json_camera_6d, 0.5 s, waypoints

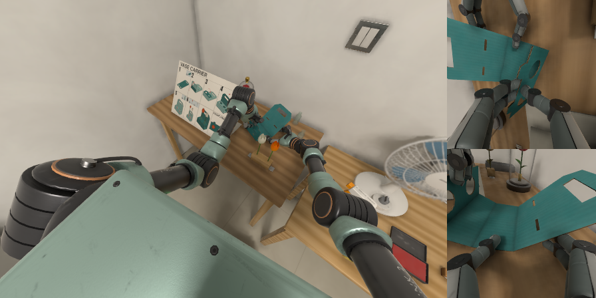R 280 -89 828, -35 -40 85, 86 -50 12, 70, tips 0 -44 146, 12 43 147, -12 43 147. L 151 -130 781, 32 30 90, -69 72 0, 0, tips 0 7 145, 12 -7 146, -12 -12 148. Base. Head 29 54. Camera 638, 0 -59 -81
{"right": {"position": [0.280, -0.089, 0.828], "rotation": [-0.372, -0.770, -0.519, 0.859, -0.498, 0.123], "gripper": 0.070, "thumb": [0.000, -0.044, 0.146], "index": [0.012, 0.043, 0.147], "middle": [-0.012, 0.043, 0.147]}, "left": {"position": [0.151, -0.130, 0.781], "rotation": [0.651, 0.620, -0.439, -0.689, 0.725, 0.002], "gripper": 0.000, "thumb": [0.000, 0.007, 0.145], "index": [0.012, -0.007, 0.146], "middle": [-0.012, -0.012, 0.148]}, "base": [0.000, 0.000, 0.000], "head": [0.504, 0.940]}

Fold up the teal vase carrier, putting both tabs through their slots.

{"right": {"position": [0.281, -0.083, 0.835], "rotation": [-0.391, -0.767, -0.509, 0.856, -0.506, 0.105], "gripper": 0.069, "thumb": [0.000, -0.042, 0.146], "index": [0.012, 0.042, 0.146], "middle": [-0.012, 0.043, 0.147]}, "left": {"position": [0.152, -0.126, 0.789], "rotation": [0.655, 0.607, -0.450, -0.687, 0.726, -0.022], "gripper": 0.000, "thumb": [0.000, 0.001, 0.143], "index": [0.012, -0.004, 0.145], "middle": [-0.012, -0.002, 0.144]}, "base": [0.000, 0.000, 0.000], "head": [0.504, 0.940]}
